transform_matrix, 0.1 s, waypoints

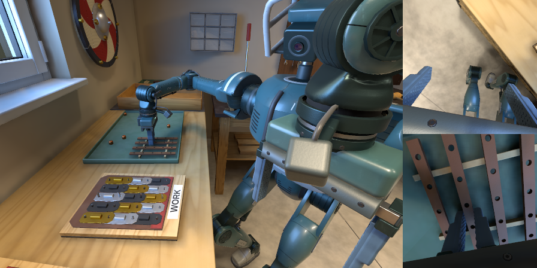R 349 -420 31, -1 1 -100, 55 83 0, 14. L 415 243 250, 0 0 -100, 0 -100 0, 110. Base. Camera 613 307 455, -52 -72 -46, -82 58 2
right matrix: -0.833 0.554 -0.006 0.349 0.554 0.833 0.006 -0.420 0.008 0.001 -1.000 0.031; gripper: 0.014
left matrix: 1.000 0.001 0.000 0.415 0.001 -1.000 -0.001 0.243 0.000 0.001 -1.000 0.250; gripper: 0.110
base: 0.000 0.000 0.000

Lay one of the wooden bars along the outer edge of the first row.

right matrix: -0.837 0.547 -0.002 0.350 0.547 0.837 0.006 -0.420 0.005 0.004 -1.000 0.031; gripper: 0.000
base: 0.000 0.000 -0.001
